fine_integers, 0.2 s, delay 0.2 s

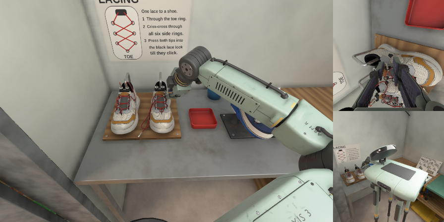R 743 -204 156, 61 6 -79, -79 10 -60, 22. Base. Head -17 41. Camera 237 -25 522, 72 -22 -66, -29 -96 0
74259,-20428,15616,-17359,18913,-5315,2216,0,0,0,-2987,7216

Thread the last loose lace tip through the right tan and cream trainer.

75517,-20836,15090,-19196,17264,-2540,1713,-8,1,0,-2981,7214
